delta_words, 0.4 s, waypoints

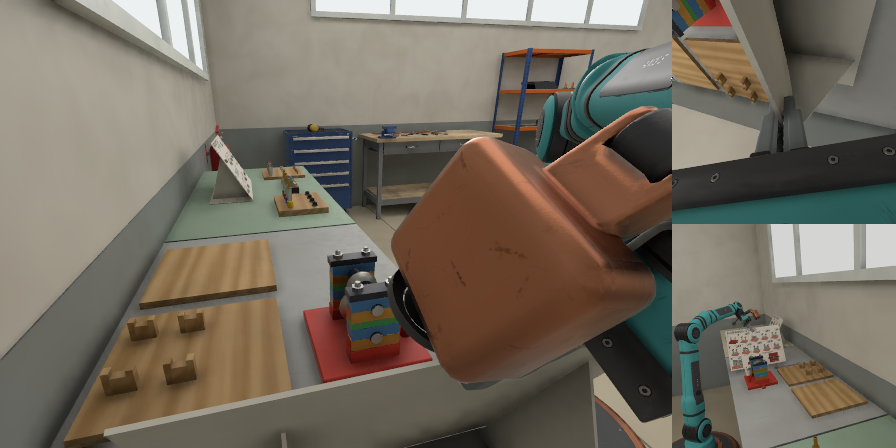R 92 167 184, -51 80 31, 22 47 -86, 3. Base. Camera 1282, 0 34 94, 100 1 0

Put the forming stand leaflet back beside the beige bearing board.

R left 2 up 150 away 4 tipnear 27 cw 2 tipright 7 close 2 B500500500
